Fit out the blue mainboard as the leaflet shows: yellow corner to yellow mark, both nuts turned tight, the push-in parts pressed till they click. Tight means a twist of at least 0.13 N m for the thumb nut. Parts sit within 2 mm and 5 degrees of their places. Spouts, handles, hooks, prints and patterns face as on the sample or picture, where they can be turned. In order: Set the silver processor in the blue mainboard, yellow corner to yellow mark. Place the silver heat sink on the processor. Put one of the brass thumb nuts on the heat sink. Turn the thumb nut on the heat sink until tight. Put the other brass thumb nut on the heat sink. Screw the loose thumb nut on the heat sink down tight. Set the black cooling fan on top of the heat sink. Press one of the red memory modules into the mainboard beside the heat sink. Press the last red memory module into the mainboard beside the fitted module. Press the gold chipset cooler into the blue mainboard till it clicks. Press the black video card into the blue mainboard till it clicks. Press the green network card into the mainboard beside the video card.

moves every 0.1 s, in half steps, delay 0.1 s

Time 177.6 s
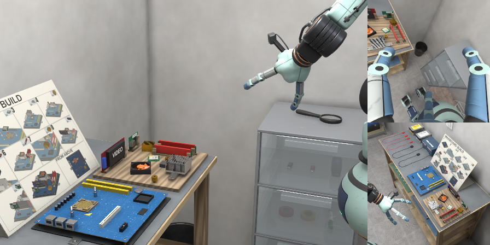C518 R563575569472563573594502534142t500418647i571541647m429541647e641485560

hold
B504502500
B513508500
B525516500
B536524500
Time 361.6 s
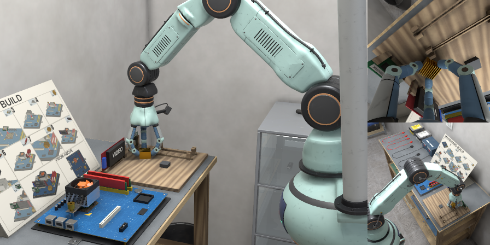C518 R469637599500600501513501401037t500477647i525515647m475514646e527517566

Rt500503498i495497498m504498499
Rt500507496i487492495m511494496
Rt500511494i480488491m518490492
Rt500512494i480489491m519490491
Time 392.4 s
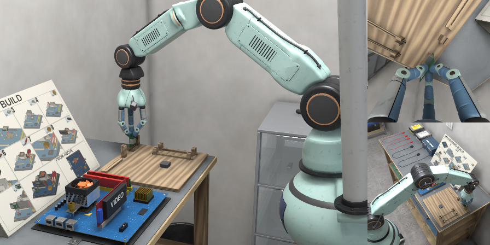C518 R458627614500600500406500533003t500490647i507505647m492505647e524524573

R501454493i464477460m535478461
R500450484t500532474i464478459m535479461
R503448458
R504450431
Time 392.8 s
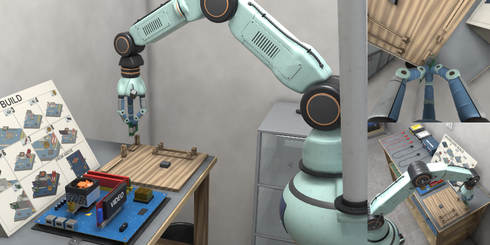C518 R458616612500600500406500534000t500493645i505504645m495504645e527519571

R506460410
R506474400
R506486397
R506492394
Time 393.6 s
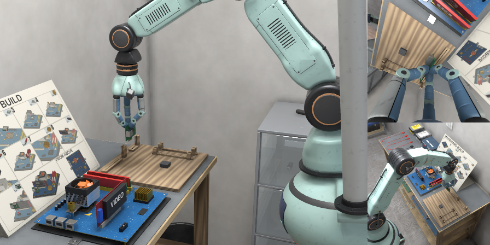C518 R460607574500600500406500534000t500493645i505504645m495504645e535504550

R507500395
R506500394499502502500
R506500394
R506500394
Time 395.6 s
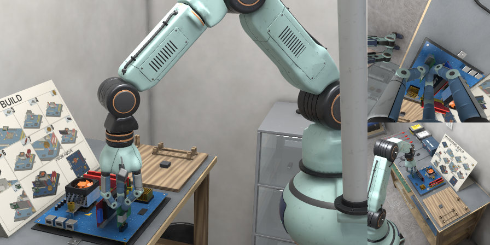C518 R465625489500600501406499534000t500493645i505504645m495504645e529509517

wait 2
R499500502
R497502503501500498500
R497504503
R499504502
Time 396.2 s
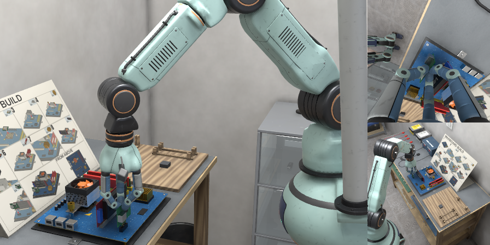C518 R465625489500600501406500534000t500493645i505504645m495504645e528510517

hold
hold
R502502501500498500500
R502504501
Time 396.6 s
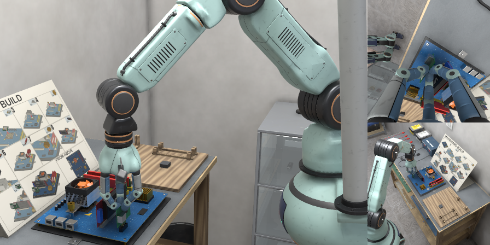C518 R465626489500600501406500534000t500493645i505504645m495504645e528510517

R500506500500498500500
R500508500
R500512500
R500518500
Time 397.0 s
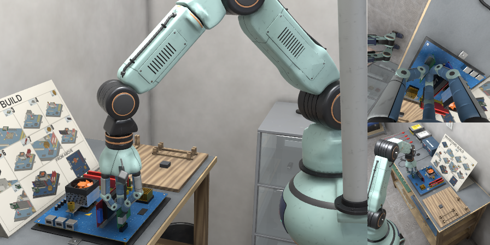C518 R465627489500600501406500533000t500493645i504504645m495504644e528510517

R500522500t500531475
R500528500
R502532501
R502534501
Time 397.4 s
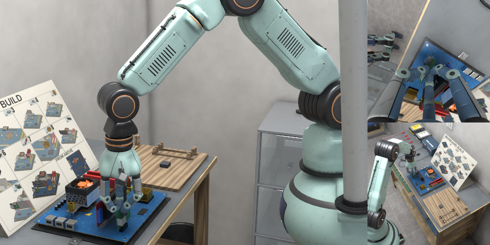C518 R465628489499600501406499533000t500494644i504505645m495505644e527511516

hold
hold
R501532498
R501538498
R503542497
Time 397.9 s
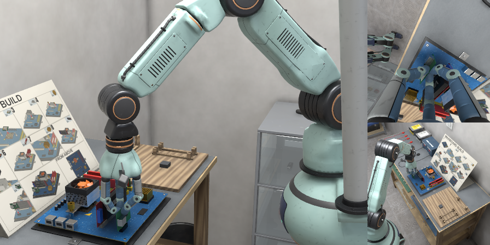C518 R465629489499600501406499533000t500494644i504505644m495505644e527511516

R503546497
R503550497t500529477
R503552497
R503552497
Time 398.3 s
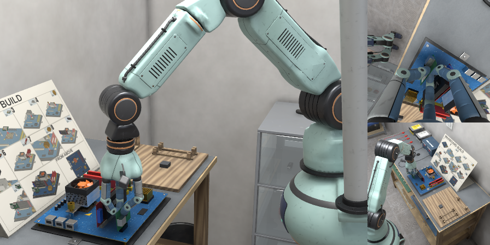C518 R465629489499600501406498533000t500496642i504507644m495507644e526512516

Rt500527479
hold
Rt500526480
hold
R503552497
R504556495
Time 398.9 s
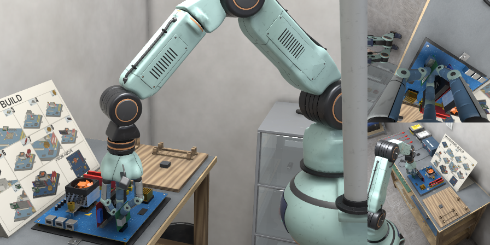C518 R465630489498600501406498533000t500498641i504508644m495507644e526512516

R505558494t500526481
R507560495
hold
R504558495t500524483
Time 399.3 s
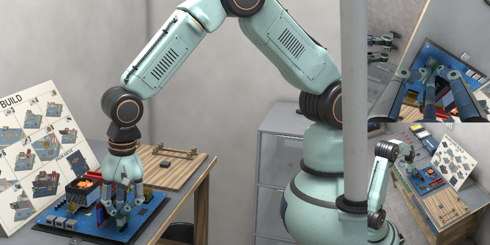C518 R466630489497600501406497533000t500499640i504509644m495509644e526512516

hold
hold
R504548495
R504540495
R504532495
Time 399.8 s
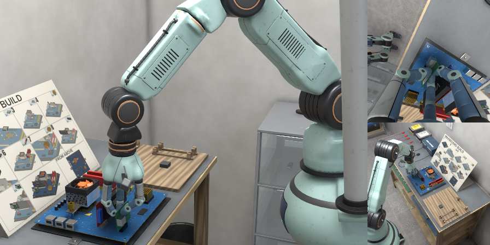C518 R466630489497600501406497533000t500499640i504509645m495509644e527512516

R504524495499500494500
R504516495
R504510495t500524482
R504510495
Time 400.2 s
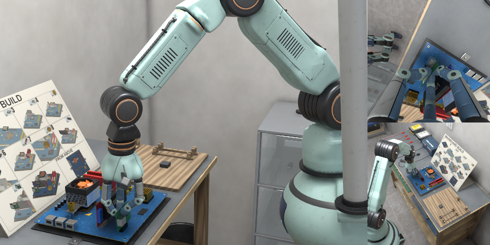C518 R466630489499600501406499533000t500499641i504509645m495509644e527511516

R504510495t500525481
hold
hold
R504510495m536474460
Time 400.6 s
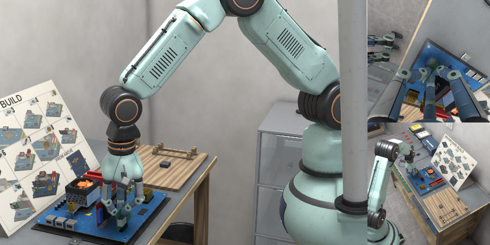C518 R466630489499600501406499533000t500499641i504509645m495509645e527511516

R507510495
Rt500525480
hold
R504510495
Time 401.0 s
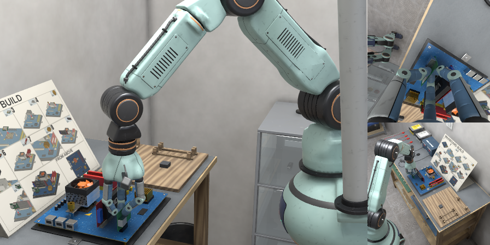C518 R466630489499600501406499533000t500498641i504509645m495509645e527511516

hold
Rt500520486i470478471m529479473
Rt500507496i488491493m511492493
Rt500499500i501500500m499500500
Rt500497500i503501500m498501500
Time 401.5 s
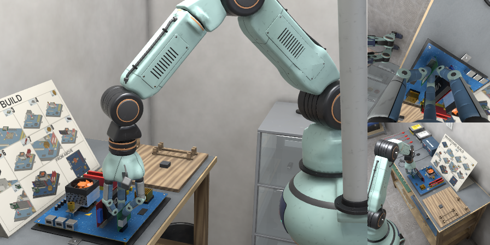C518 R467630489499600501406499533000t500498642i504510646m494510645e527511516

Rt500497500
hold
Rt500498501
Rt500497501
Ri501499499
R500502497t500497502m500498499
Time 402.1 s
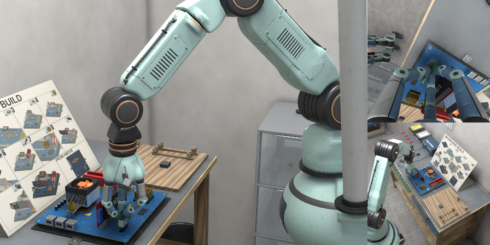C518 R467630488500600501406500533005t500496640i507512646m492511645e527511516

R501496498t500497502
R501486498t500497502
R501476498i500498500
R500468500t500501500
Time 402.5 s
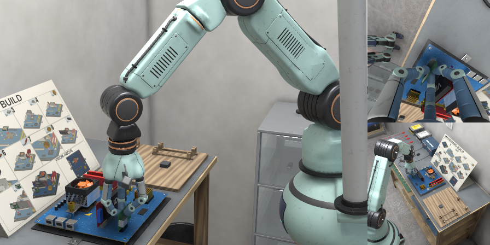C518 R467629488500600501406500533007t500493642i508512645m492511645e528511516

R500470500
R500482500i501500500
Rt500496502i503499501m498499501
Rt500493503i504499501m496499501
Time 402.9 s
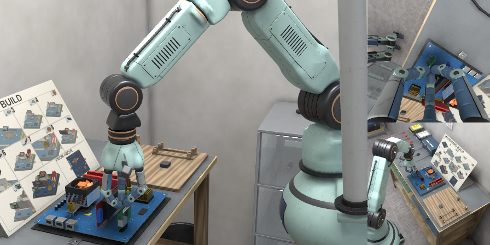C518 R467623488500600501406500533005t500494642i508510645m492510645e530508517

R500502500t500493504i504498501m496499502
Rt500495503i503499501
Rm498499501
R500486500499500502500t500486500i512506500m489505500
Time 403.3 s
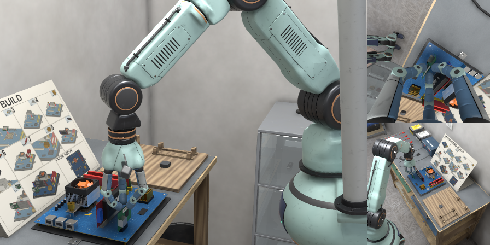C518 R467623488500600501406500533013t500486646i512508646m488509646e530508517

R500460500499500504500t500476500i520511500m480511500
R506432502497500510500
R510410503492500519500i512506500
R518400507490500525500
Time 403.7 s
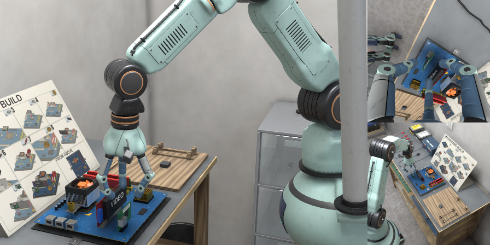C518 R467613488494600499406495533054t500464647i529518647m470518647e535504519

R528398510487500528500
R546410516488500531500m499500500
R567430525488500531500
R580456531489500530500
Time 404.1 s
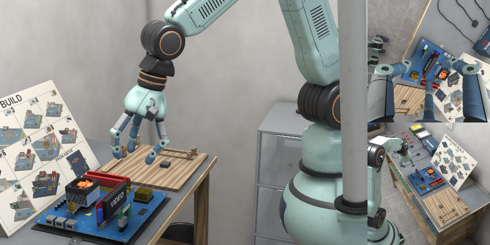C518 R474592491472595490409477534060t500462646i533519646m467519647e557491528

R585482532490500525500
R577498529492500519500
R565502524494500513500
R543502517497500507500
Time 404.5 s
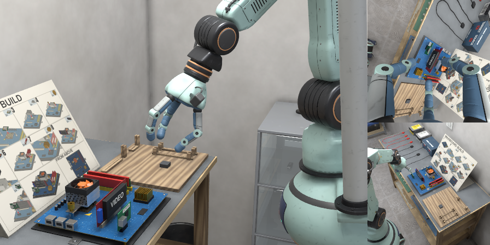C518 R491588497455588484415463536060t500462646i533519646m467519647e582485539

R518502507
hold
hold
R500500500
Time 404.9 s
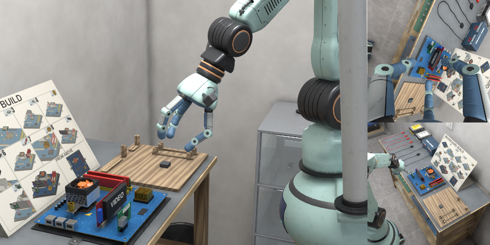C518 R495588499453587483415461537060t500462646i533519646m467519647e588485542

hold
hold
hold
hold
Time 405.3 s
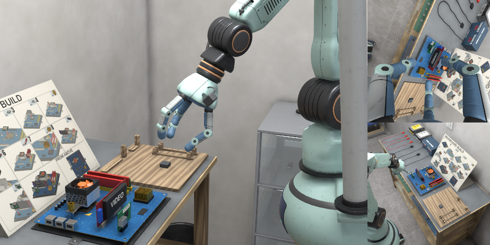C518 R495588499453587483415462537060t500462646i533519646m467519647e588485542

hold
hold
hold
hold
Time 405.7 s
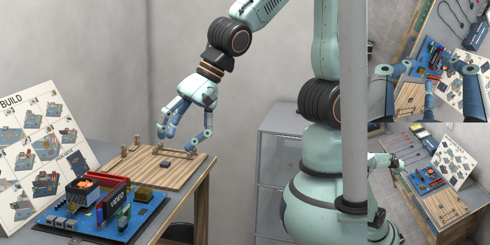C518 R495588499453587483415462537060t500462646i533519646m467519647e588485542

done
